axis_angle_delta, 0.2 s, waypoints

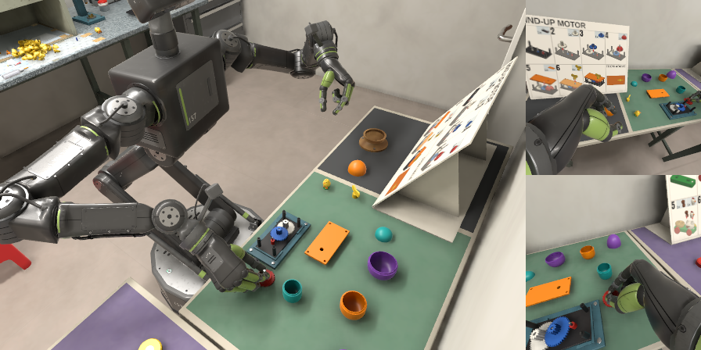R 472 -340 29, 46 51 -73, 75 -66 1, 0, tips 15 37 124, 16 55 125, 6 44 73, -10 40 64, -21 39 58. L 440 120 153, -4 -68 -73, -100 7 -1, 8, tips 15 -31 124, 15 -64 126, 6 -44 74, -10 -40 66, -22 -39 60. Camera 709 -695 683, -39 64 -67, 88 47 -6

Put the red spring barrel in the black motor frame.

right position: 0.0 0.0 0.1; thumb: 0.1 0.6 -0.2; index: 0.1 -0.7 -0.2; middle: 0.0 0.0 -0.3; ring: 0.0 0.0 -0.3; little: 0.1 0.1 -0.3
left position: 0.0 0.0 0.0; gripper: 0.8; thumb: 0.0 0.0 0.0; index: 0.0 0.0 0.0; middle: 0.0 0.0 0.0; ring: 0.0 0.0 -0.1; little: 0.0 0.0 0.0
